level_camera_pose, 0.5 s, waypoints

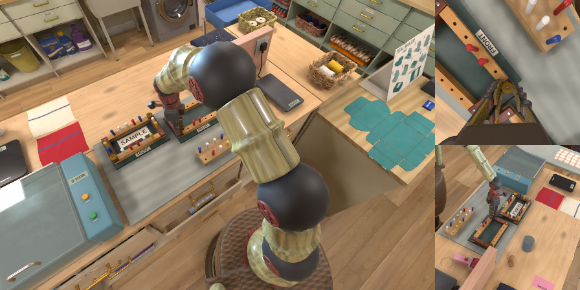R -176 774 534, -1 100 0, -1 0 -100, 26. Camera 838, 0 86 51, 100 0 0
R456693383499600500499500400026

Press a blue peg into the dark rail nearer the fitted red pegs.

R456693384500600500498500400039
